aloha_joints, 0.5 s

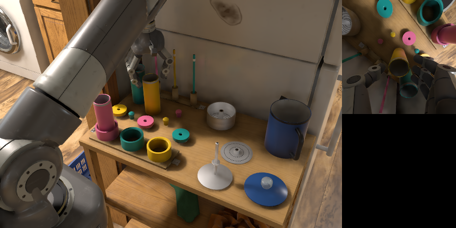R joints 1 60 43 71 -63 76 -117, 689 259 160, 0 0 -100, -77 64 0, 71, tips 0 -48 176, 30 45 178, 0 46 178, -30 46 178. Torso joints 851. Base. Camera -95 -447 823, 61 48 -62, 60 -80 -3
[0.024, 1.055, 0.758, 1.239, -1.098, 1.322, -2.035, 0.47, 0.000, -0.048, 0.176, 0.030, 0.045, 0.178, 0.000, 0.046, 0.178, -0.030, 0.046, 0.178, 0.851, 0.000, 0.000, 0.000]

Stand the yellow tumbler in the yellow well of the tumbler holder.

[0.018, 1.089, 0.744, 1.243, -1.102, 1.275, -2.009, 0.36, 0.000, -0.040, 0.176, 0.030, 0.037, 0.178, 0.000, 0.037, 0.178, -0.030, 0.037, 0.178, 0.851, 0.000, 0.000, 0.000]
